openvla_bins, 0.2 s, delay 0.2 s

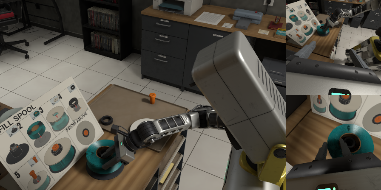R -140 247 1023, -74 57 34, -16 -65 74, 39. L -111 323 583, 17 -15 97, 94 33 -12, 110. Base. Camera 1675, 2 -82 -58

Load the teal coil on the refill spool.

127 130 130 127 127 129 115 128 128 128 128 128 128 255 128 128 128
